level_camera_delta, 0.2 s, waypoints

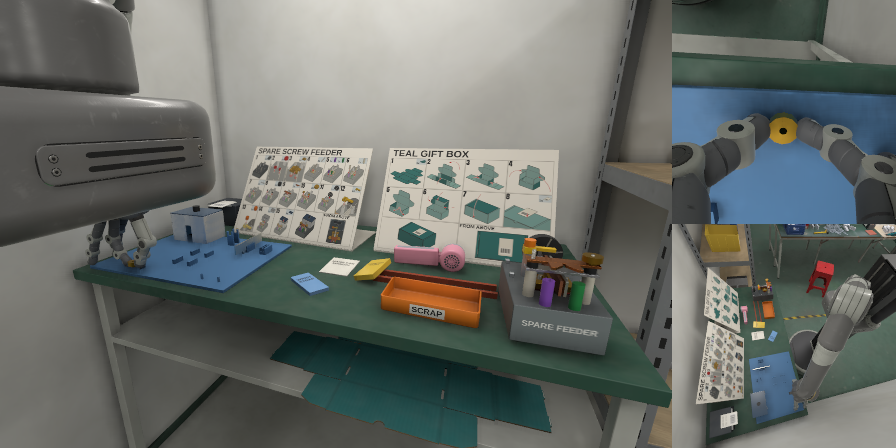R -491 298 774, 0 100 0, -93 0 36, 19, tips 0 -23 176, 30 98 176, 0 19 178, -30 94 176. Base. Camera 1130, 0 27 96, 100 1 0

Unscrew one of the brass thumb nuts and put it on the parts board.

R500499500500500500487t500499500i500500500m500501500r500500500 B500500500
